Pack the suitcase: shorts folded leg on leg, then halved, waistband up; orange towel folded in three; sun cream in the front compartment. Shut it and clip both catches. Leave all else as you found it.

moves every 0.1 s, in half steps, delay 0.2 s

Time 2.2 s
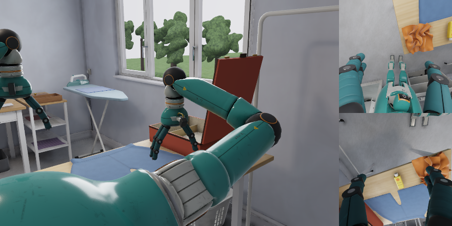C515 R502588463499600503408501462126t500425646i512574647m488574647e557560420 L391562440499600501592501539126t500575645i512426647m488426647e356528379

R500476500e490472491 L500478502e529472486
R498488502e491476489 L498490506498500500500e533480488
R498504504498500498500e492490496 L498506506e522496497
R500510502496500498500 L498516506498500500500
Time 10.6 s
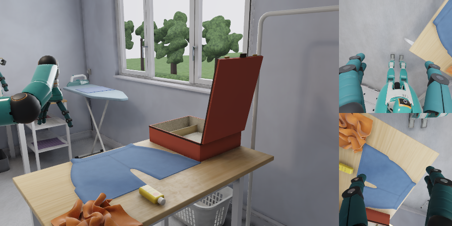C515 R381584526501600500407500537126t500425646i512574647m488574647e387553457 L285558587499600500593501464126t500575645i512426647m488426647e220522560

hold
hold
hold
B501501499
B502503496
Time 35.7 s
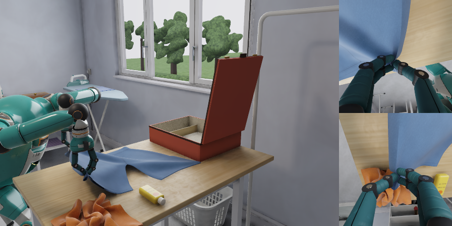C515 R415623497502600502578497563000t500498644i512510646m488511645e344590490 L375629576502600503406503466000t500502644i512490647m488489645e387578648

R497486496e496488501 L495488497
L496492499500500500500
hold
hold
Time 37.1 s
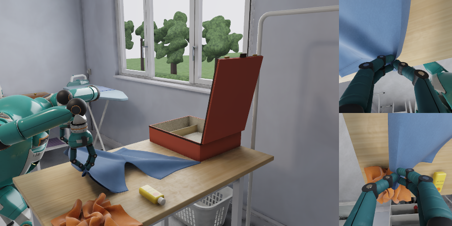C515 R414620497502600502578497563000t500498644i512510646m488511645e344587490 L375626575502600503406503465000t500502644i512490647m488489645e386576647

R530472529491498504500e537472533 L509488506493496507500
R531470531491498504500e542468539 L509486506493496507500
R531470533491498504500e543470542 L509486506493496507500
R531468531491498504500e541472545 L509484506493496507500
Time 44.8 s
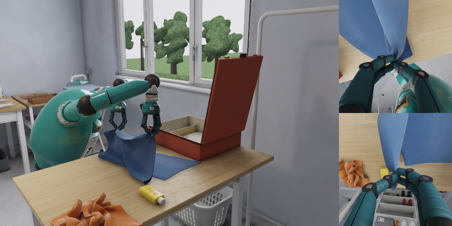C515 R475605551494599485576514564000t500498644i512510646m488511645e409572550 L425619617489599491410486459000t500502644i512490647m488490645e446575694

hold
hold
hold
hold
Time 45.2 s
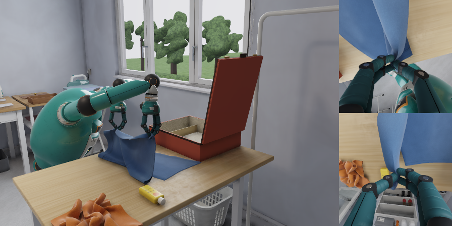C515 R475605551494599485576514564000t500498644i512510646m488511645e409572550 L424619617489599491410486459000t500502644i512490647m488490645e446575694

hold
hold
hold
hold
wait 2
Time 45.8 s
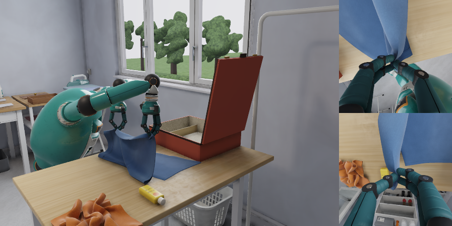C515 R475606551494599485576514564000t500498644i512510646m488511645e409572550 L424619617489599491410486459000t500502644i512490647m488490645e446576694

hold
hold
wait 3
R507502507 L505502503498498502500
R517506513498498500500 L509504504499494504500
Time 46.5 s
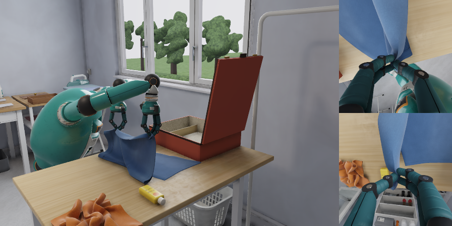C515 R475606551494599485576514564000t500498644i512510646m488511645e409572550 L424619617489599491410486459000t500502644i512490647m488490645e446575694

R527510521496498501500e520492519 L514508508497490507500
R532512526496496501500e523486524 L516512511496488509500
R534514528496496499500e525486526 L519514513496488511500
R534516528496498499500e530492527 L516514511496488511500
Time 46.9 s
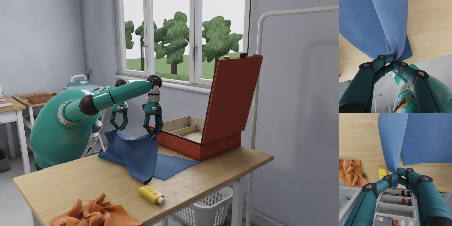C515 R479607554494598484575515565000t500498644i512510646m488511645e413571554 L426621618486598489413482454000t500502644i512490647m488490645e448578698

R534518528496498499500 L516514509496488511500
R534520528496496501500 L516514509496488509500
R532520526496496501500 L516514511496488509500
R532520526496496499500 L516516509496488511500
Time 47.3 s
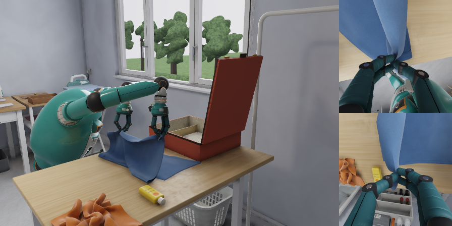C515 R487611560495598480573517566000t500498644i512510646m488511645e420571560 L430624620479597484419474447000t500502644i512490647m488490645e451583703

R531520524496496499500 L516516509496488511500
R529522525496496501500 L516516509496488509500
R529524525496498501500 L514516509496488509500
R529524523496498499500 L514518508498488511500
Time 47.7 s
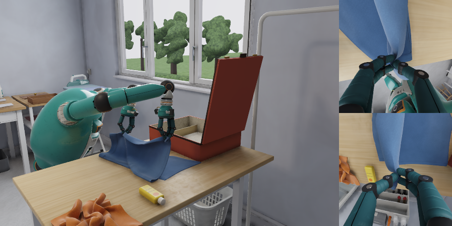C515 R494615566495597477571519568000t500498644i512510646m488511645e426573566 L433627622474594479427466441000t500502644i512490647m488490645e454588709

R529524523496496499500 L514518508496488511500
R527524523496496499500 L514518508496488509500
R527524523499496496500 L514518508498488509500
R527526521501496494500 L511520506498490511500
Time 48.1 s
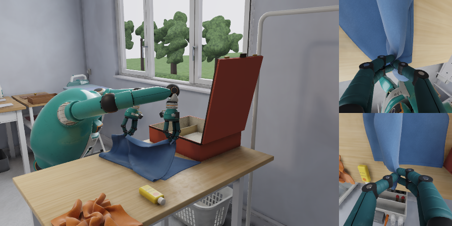C515 R501621572496596474569522569000t500498644i512510646m488510645e431575572 L437631624468591473436459435000t500502644i512490647m488490645e455593713

R524528520503496493500 L511522506498490511500
R524530520502496491500 L513522506498490511500
R525532522502496491500 L511522506498490511500
R522534520502496491500 L511522506500490510500
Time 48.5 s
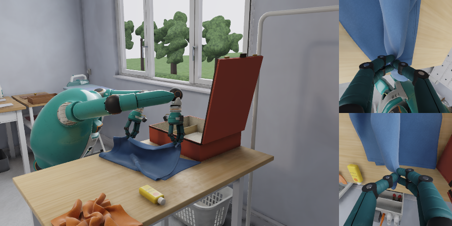C515 R507628576501597475568517571000t500498644i512510646m488510645e434578575 L439636625464588469445453431000t500502644i512490647m488490645e456598717

R522534518502496491500 L511522506500490510500
R522534518502496491500 L511522506498490511500
R520532517503496493500 L509522506498490511500
R515528513503498493500 L507520505500492508500
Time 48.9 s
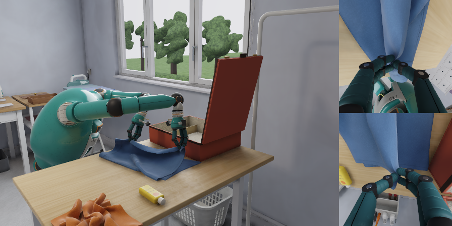C515 R511634580507597476567513573000t500498644i512510646m488510645e435582576 L441640626460585466453449428000t500502644i512490647m488490645e456603720

R512522510503498495500 L504514501499494506500
R507516507502498498500 L504510499499496504500
hold
L500502502
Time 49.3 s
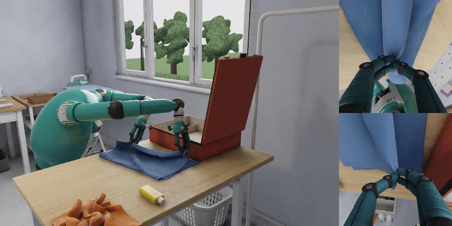C515 R514640583511597478566509574000t500498644i512510646m488510645e436585577 L443644627457582463461446426000t500502644i512491647m488490645e456606722

R500500500
hold
hold
hold
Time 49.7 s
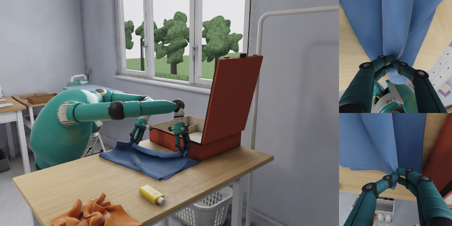C515 R515641583512597478566509574000t500498644i512510646m488510645e436585577 L443644627457582463461446426000t500502644i512491647m488490645e456606722

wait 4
E494496
E474483
E451467
E440460
E451467
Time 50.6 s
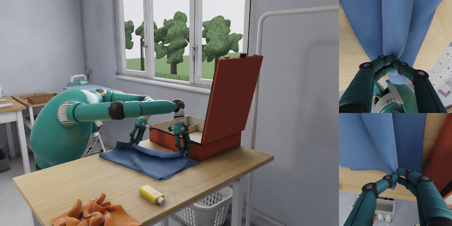C515 R515641583512597478566509574000t500498644i512510646m488510645e436585577 L443644627457582463461446426000t500502644i512491647m488490645e456606722

hold
hold
hold
hold
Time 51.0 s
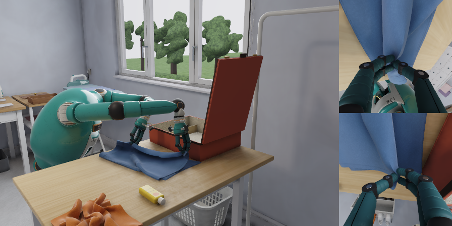C515 R515641583512597478566509574000t500498644i512510646m488510645e436585577 L443644627457582463461446426000t500502644i512491647m488490645e456606722

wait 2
R503500501 L503502501499500503500
R506500504501500497500 L506504504496498506500
R510502506 L510506506493498508500
R510502506 L513506509492498511500
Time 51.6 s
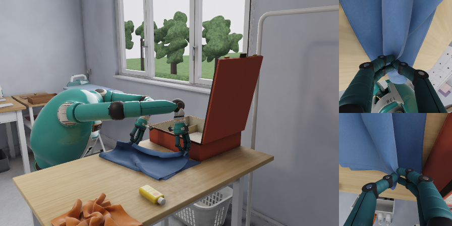C515 R515641584512597479566508574000t500498644i512510646m488510645e436585577 L443645627455581461463444426000t500502644i512491647m488490645e456608723

R511502508501500497500 L514508511493498512500
R511502508 L514508511492498511500
R511502508501498497500 L512506507494498510500
R510502506 L510506506495498509500
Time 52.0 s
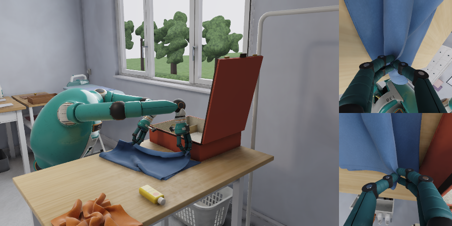C515 R517641585514597479567507574000t500498644i512510646m488510645e437586579 L446646629449574456468437429000t500502644i512491647m488490645e456612727

R506502504502500499500 L507504505495500507500
R505502502 L506502504496500506500
R503500501
hold
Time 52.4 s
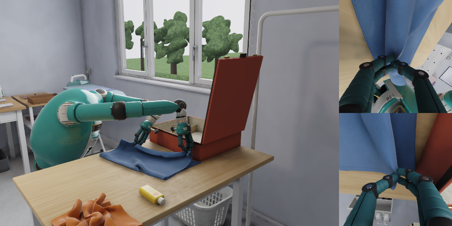C515 R519642586514597480566505575000t500498644i512510646m488510645e438586581 L448647630446570453472433431000t500502644i512491647m488490645e455615728

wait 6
Rt500520486i500482491m500483492 Lt500479486i500521490m500515493
Rt500507494i500492496m500492496 Lt500494494i500509495m500506497
Rt500491500i500503500m500503500 Lt500511500i500495499m500495501
Rt500485502i500507501m500507502 Lt500517501i500490500m500491502
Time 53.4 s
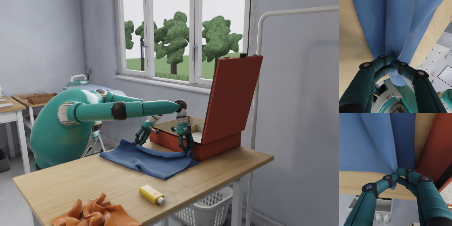C515 R519642586514597480566505575000t500497644i512510646m488510645e438586581 L448647630445569453473432431000t500503644i512491647m488490645e455615728

Rt500485502i500508501m500508502 Lt500518502i500489501m500490502
Rm500505501 Lt500510501i500493501m500494501
Rt500497500i500502500 Lt500503500
hold
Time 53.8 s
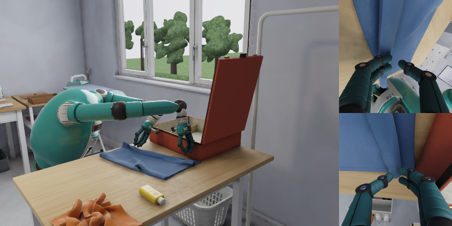C515 R519641586515597480566505575016t500482645i512516646m488516647e438586581 L448647630445569453473432431021t500520645i512482647m488482646e455615728

Rt500501500 Lt500499500
Rt500501500
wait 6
R501494502 L505500506501500497500
R504488503 L513498514503500496500
R504480505 L521496521504500494500
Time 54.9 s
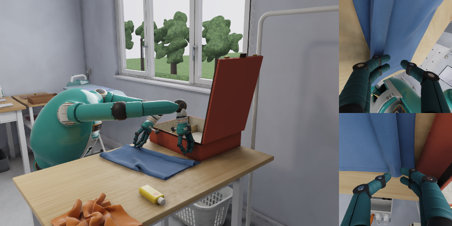C515 R519641587515597480566505575018t500482645i512517646m488517646e438586581 L449647631446570454472433431022t500520645i512481647m488481647e455615728

R503476505 L525494523505498493500
R502472504 L522490523507500492500
R502472504 L519488520507500492500
R499472503 L514486515506502490500
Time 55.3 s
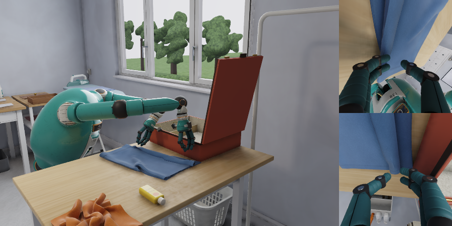C515 R520635588515597480566505575018t500482645i512517646m488517646e439584583 L454645636450575457469438428022t500520645i512481647m488481647e456612731

R499472503502500499500 L509484513507504488500
R498470501 L507478510509504487500
R496470502 L507472510510504484500
R495472503499500498500 L504466509510504484500
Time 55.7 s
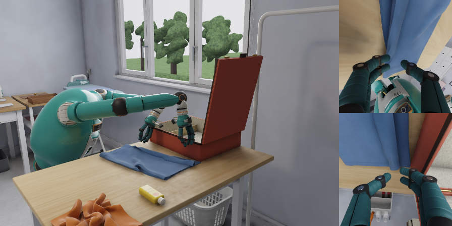C515 R520629588515597481566504575018t500482645i512517646m488517646e438581584 L456641639457582462462446425022t500520645i512481647m488481647e457606731

R495470503 L502464508508504485500
R496472502502500499500 L498466505509506487500
R496478502 L499468503508504489500
R496484502 L499474503506502490500
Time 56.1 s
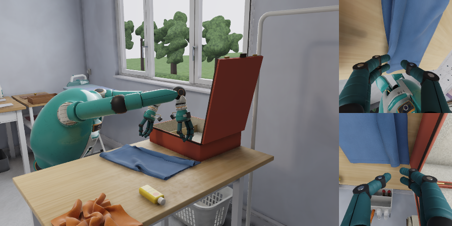C515 R519623589516597482566503575018t500482645i512517646m488517646e438578583 L457635641464588469454454424022t500520645i512481647m488481647e457598730

R496488502 L499480503504502494500
R498492501 L498490501
hold
hold
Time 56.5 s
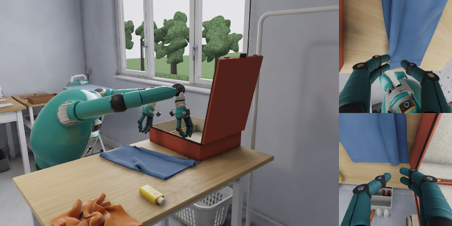C515 R518620589516597482566503575018t500482645i512517646m488517646e437577583 L456631641468591472451459423022t500520645i512481647m488481647e457594729

hold
R493502499500494500500t500491500i500509500m500509500
R485502496500488500500t500483500i500517500m500517500
R475502494501480502500t500476500i500524500m500524500
R470502497502474504500t500474500i500527500m500527500
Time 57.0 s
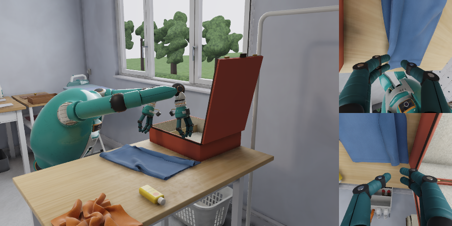C515 R516621589517597482563503578033t500474646i512524646m488525647e436577580 L456631641468591472451459423022t500520645i512481647m488481647e457594728

R470502497504472503500t500474500i500528500m500528500
R470504497504472503500t500478500i500523500m500522500
R469506495502472504500t500485499
R470508497502472504500
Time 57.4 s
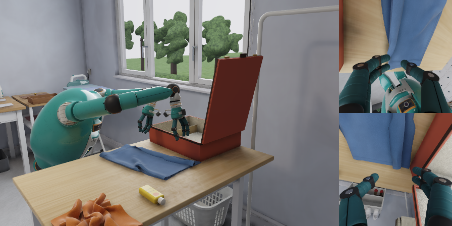C515 R510621588518598487545503589097t500442646i512557647m488557647e430576570 L456631641468590472451459423022t500520645i512481647m488481647e457594729

R471508496502472504500t500497500
R473508495502472504500t500500501
R474508497502472504500t500501500
R473510500504472503500
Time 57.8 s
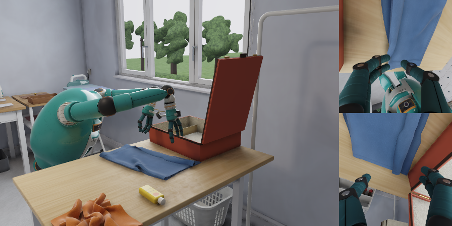C515 R504623587518598491527503596110t500435645i512563647m488562647e425577563 L456631641468590472451459423022t500520645i512481647m488481647e457594729

R475510499504472503500
R474510497502470504500
R475512499502470504500
R478512500502472504500
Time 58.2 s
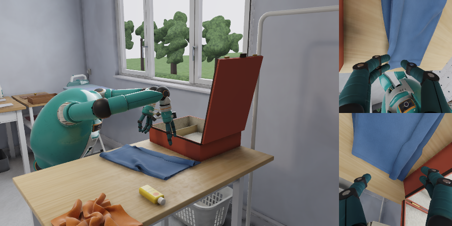C515 R498625587518598498503502600109t500436645i512563647m488562647e421578558 L456631641468590472451459423022t500520645i512481647m488481647e457594729

R479512499502472504500
R479514499502472504500
R478514500503472501500
R479514499503472501500
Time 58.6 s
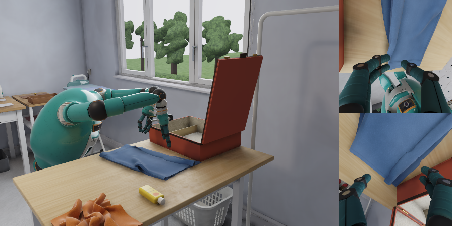C515 R493628587516599502484501599109t500436645i512563647m488562647e417580554 L456631641468591472451459423022t500520645i512481647m488481647e457594729

R480516501502472504500
R481516503502472504500
R483516502502472504500
R482514500501472502500
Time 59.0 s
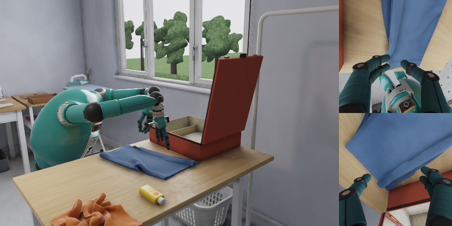C515 R489631587513599506463499593109t500436645i512563647m488562647e414582551 L456631641468591472451459423022t500520645i512481647m488481647e457594729

R483516502500472500500
R483520502499472498500
R481522503498472496500
R483524502500472496500
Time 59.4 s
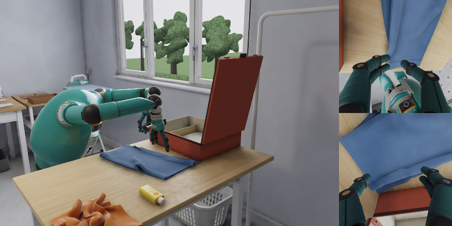C515 R485635588511599509444499583109t500436645i512563647m488562647e412583549 L456631641468591472451459423022t500520645i512481647m488481647e457594729

R484528503500472496500
R487530504498472496500e487502491
R488534503497472495500
R493536504498474496500
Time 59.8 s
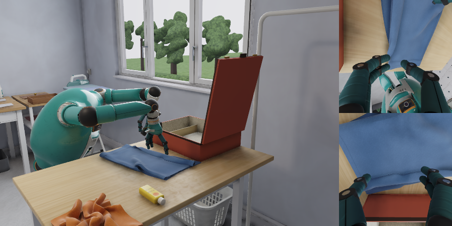C515 R481641588512599510425502566109t500436645i512563647m488562647e409585546 L456631641468591472451459423022t500520645i512481647m488481647e457594728

R495540504499484498500
R501540506
R503534505
R503526505
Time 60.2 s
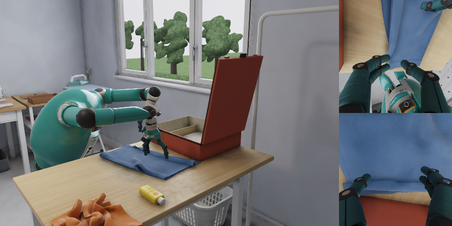C515 R480650589513599511418505556109t500436645i512563647m488562647e408587546 L456631641468591472451459423022t500520645i512481647m488481647e457594729

R501514502
hold
hold
R504500505
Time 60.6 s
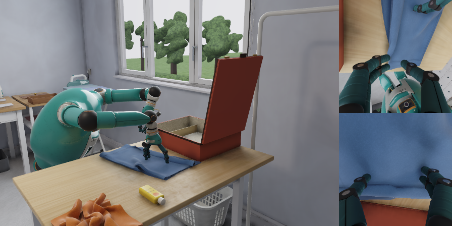C515 R481653590513599511418505557109t500436645i512563647m488562647e409589546 L456631641468591472451459423022t500520645i512481647m488481647e457594728

R510500511501500502500
R513502518500500504500
R515502522501500506500
R517502521501498506500
